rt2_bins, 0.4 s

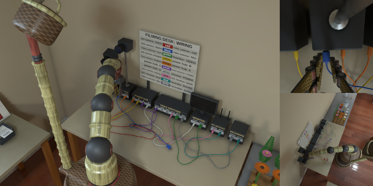R 725 396 922, 0 0 -100, 1 -100 0, 19. Base. Camera -596 -626 2271, 66 41 -63, 52 -85 -1

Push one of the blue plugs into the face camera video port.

0 130 128 128 128 128 128 255 128 128 128
